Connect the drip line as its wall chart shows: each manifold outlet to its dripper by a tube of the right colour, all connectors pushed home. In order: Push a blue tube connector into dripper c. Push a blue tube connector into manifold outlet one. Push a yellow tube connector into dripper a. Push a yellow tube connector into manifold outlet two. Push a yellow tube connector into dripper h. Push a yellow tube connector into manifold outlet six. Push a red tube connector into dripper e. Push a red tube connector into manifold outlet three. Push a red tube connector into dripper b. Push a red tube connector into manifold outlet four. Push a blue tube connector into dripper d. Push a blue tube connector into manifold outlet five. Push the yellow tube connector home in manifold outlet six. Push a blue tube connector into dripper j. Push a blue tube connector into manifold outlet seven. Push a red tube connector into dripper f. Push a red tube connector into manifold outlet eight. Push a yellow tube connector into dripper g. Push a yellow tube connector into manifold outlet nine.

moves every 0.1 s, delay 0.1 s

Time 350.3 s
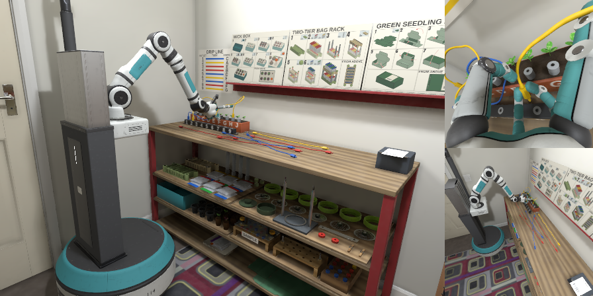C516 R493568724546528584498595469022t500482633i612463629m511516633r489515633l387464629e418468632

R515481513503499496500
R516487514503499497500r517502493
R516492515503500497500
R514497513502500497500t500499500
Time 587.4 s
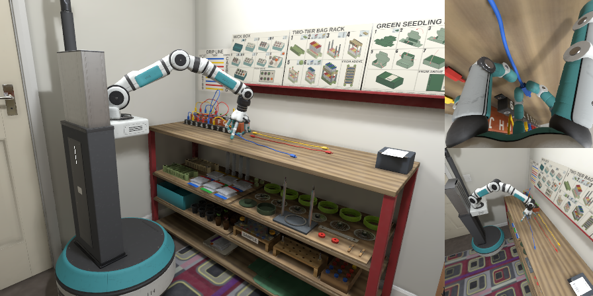C516 R519589656479597513417475550023t500481632i613463629m513516634r488516633l387463629e444489618

R489481490502500503500
R492486492502500503500
R495492495m486496492
R498497497
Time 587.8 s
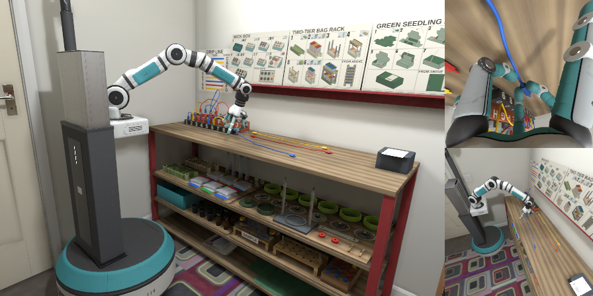C516 R515583653476596515418471549023t500481633i613463629m513516634r488516633l387463629e441483616

R499499498500500501500m486496491r512499494
Rm485496491
Rr512498494
R500501499m485496491
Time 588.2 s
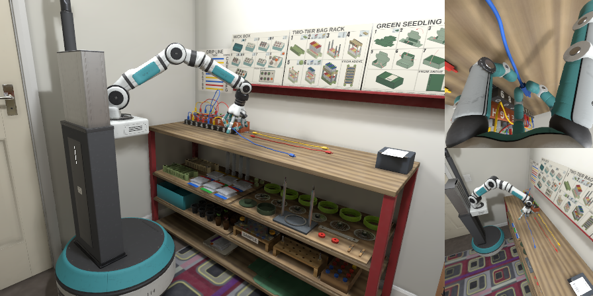C516 R514582653475596515418471549023t500481633i613463629m513516634r488515633l387463629e441483616

R494499500499499500500
R485495501497498499500m484496490r513499494
R472490503494496497500
R461487506491494495500
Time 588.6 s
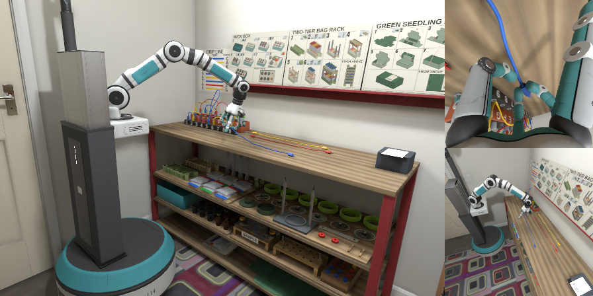C516 R508580654476597510416475548023t500481633i613463629m513516633r488515633l387463629e436477617

R454485507489492493500m483495490
R450485507489490491500
R449485508489488488500t500500499m483495489
R450484508490486485500r514499493
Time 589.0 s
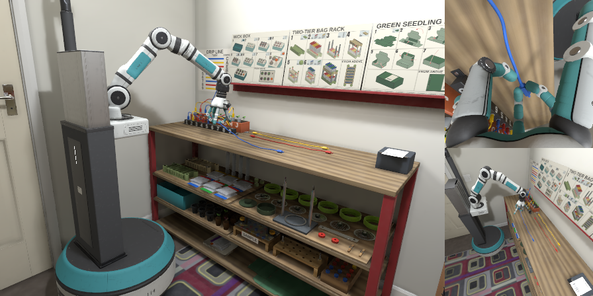C516 R487574658491599491408495538023t500481633i613463629m513515633r488515633l388463629e416462619

R452483509492484483500m483495489
R456482509494483482500
R464482511497483481500t500501500m482495489r515499494
R474481512500483480500l500501500
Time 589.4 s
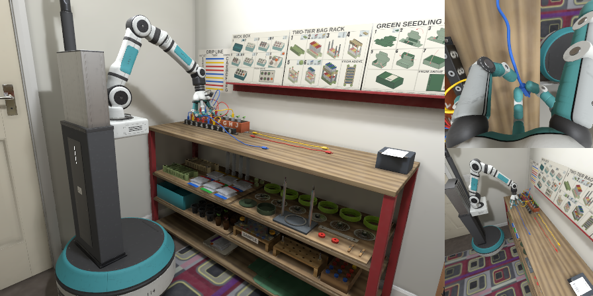C516 R471566662517597482403520516023t500481632i613463629m512515633r488515632l387463629e398453616

R491480513502484479500
R509480515504486478500l500501501
R526483517506488479500r516499494
R537486518506490481500m481495488
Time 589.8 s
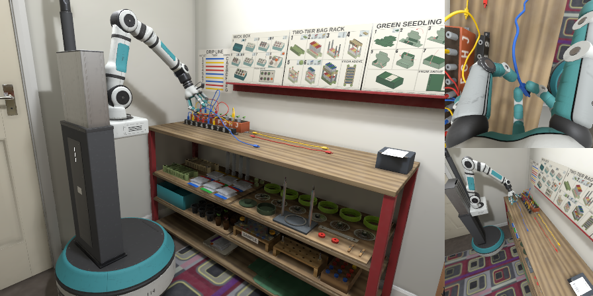C516 R472556670554584495416554495023t500481633i613463629m512515633r488515633l387463629e383448608

R544490518505491483500r516499493
R547492518505491484500
R548494520504491486500r517499493
R547497521503492487500m480495487
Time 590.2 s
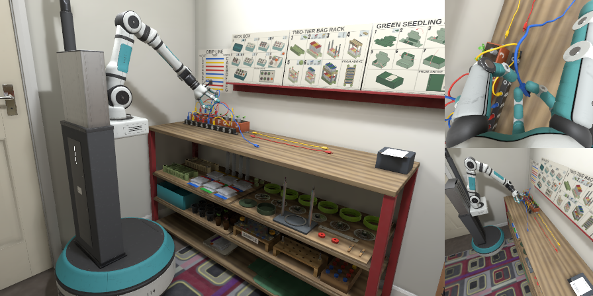C516 R493552679572569508432572488022t500481633i613463629m512515633r488515633l387463629e390450613

R547499523502491487500
R546501525501490488500
R545503526500490488500
R544505528500489487500m479495487r518499493
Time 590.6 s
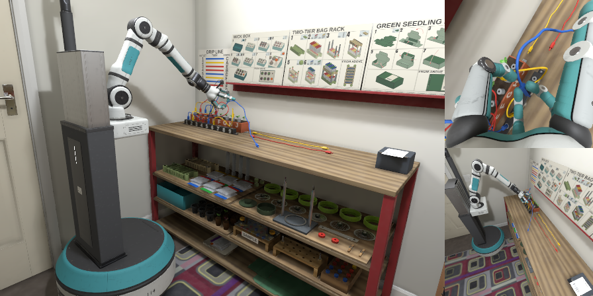C516 R512552691580556519447583480022t500482633i613463629m512515633r488515633l387464629e402456622

R542509528500488487500
R539512525499487488500r518499492
R533515520499489490500m479495486
R525516513500492493500
